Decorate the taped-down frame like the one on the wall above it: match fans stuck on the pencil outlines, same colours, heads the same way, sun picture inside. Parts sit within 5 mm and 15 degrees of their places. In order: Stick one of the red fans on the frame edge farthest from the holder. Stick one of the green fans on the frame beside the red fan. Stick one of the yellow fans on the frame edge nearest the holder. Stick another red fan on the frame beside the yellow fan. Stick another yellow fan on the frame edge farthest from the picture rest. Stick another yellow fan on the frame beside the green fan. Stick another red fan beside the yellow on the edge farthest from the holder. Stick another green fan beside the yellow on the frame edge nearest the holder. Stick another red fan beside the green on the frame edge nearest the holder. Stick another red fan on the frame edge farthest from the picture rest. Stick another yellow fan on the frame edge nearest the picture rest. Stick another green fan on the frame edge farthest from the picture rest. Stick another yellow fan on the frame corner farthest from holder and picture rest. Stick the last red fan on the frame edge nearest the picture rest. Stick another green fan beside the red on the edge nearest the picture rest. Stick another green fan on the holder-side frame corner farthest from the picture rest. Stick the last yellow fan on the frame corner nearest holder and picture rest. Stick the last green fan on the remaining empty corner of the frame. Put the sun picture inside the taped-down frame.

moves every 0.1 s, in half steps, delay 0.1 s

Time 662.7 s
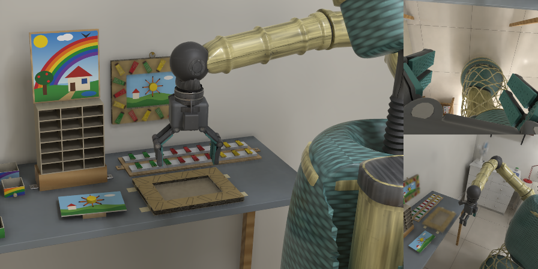C523 R500659595500600501599500516112e613586634

hold
B502500505
B506500518
R498502500 B510500535
R496502500 B515501550
B518501560
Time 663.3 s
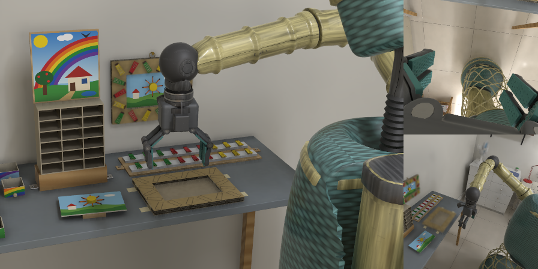C523 R494659592500600501598500522112e605586637

R498500500 B520501564
B520501564
B518501559
B514501548
B510501532
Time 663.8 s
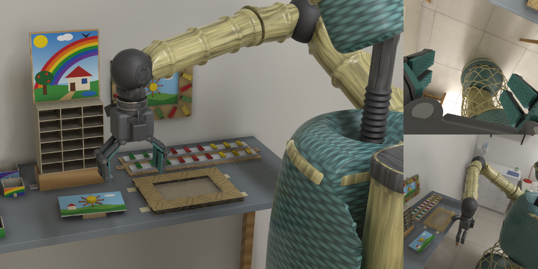C523 R469659576500600501589500545112e569586647

B505500515
R504498502
hold
R500500500
hold
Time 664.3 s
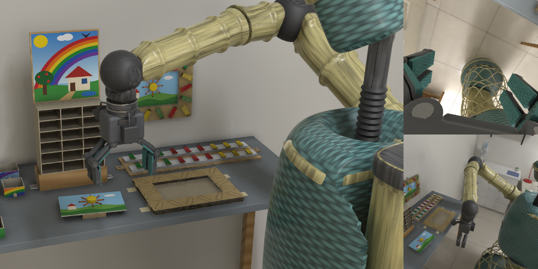C523 R466659573500600501587500549112e559586648

hold
hold
R513492513502502502500
R526484532506504504500
R547472555508508507500
R563464572512512507500
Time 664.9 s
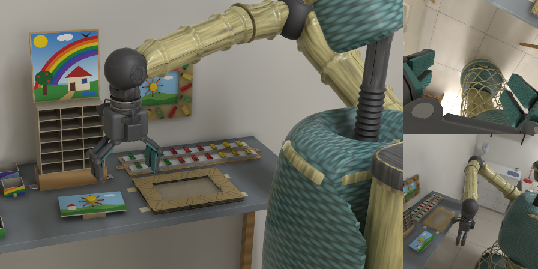C523 R469657576498600503588500548112e564585650

R571460583514512507500
R573458583514512507500
R573458583514512507500
R573458585516512507500
R573458585516512505500
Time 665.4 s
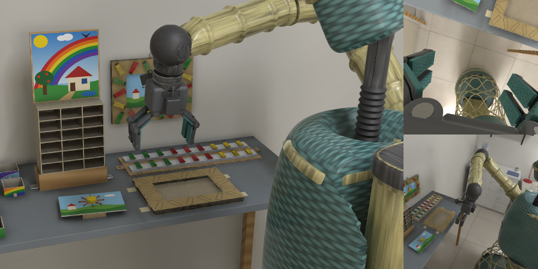C523 R487647598491598515593503538112e592576657

R571458585514512505500
R571458587516514505500
R573458585516514505500
R573458585516512505500
R571460583516512505500e598506500
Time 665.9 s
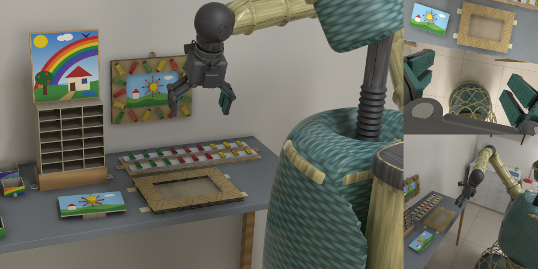C523 R507635622487595529596505527112e622572659

R563462576514512505500
R554468566512512503500
R539476545510508501500
R522484526508504501500
R509494513
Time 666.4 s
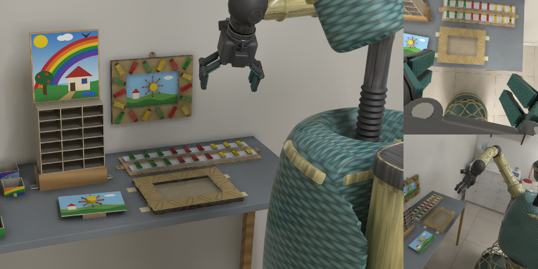C523 R523626640487590541598507518112e644573658

hold
hold
hold
hold
hold
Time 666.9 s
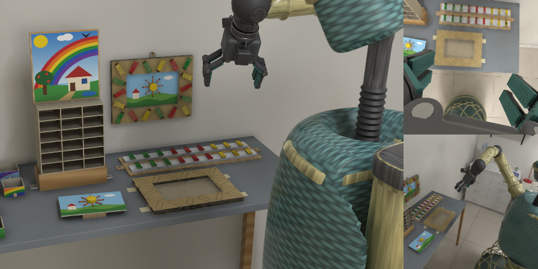C523 R525625642487589543598506517112e646573658

hold
R498500500
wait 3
R497510514498500498460
R494526532496498498460
R490550557492496497460
R489564579490494497460
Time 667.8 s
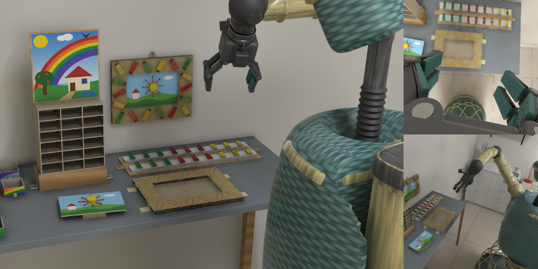C523 R523629647488591541598505518084e646575659

R486572587488494497460e504564536
R484574589488494497473e500566536
R484574589488494495500
R486574589488494495500
R486574589490492497500
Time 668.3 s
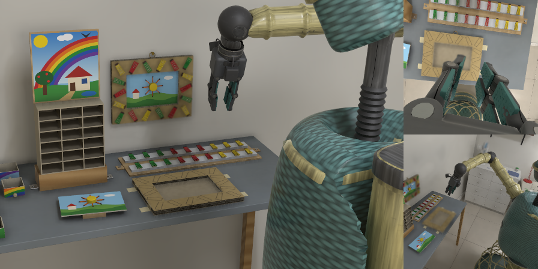C523 R519649671490595529597503523030e646591668

R486574589490492497500
R486574591488494495500
R484574589488494495500
R484572589490494495500e471556522
R486572591490494495500e467554520
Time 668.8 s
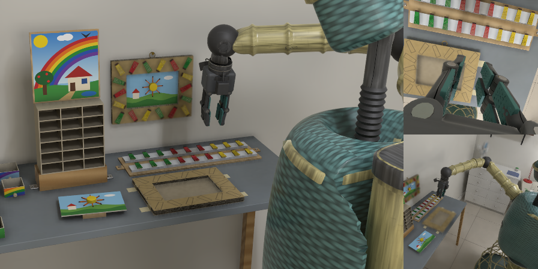C523 R515669696493598517596502529030e641605674

R484574591490492497500
R482572589490492497500
R486572589490494495500
R486572589492494493500
R487564581492494495500
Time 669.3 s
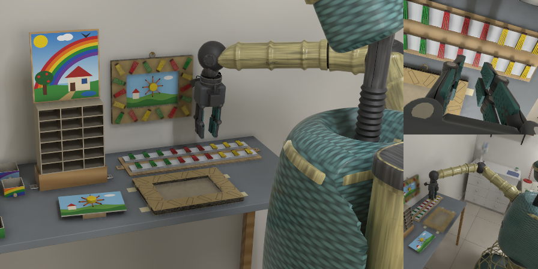C523 R512688719496600506594501534030e629619679

R488554567494494498500
R491536548496496498500
R492520528498498498500
R493506512
R498500502
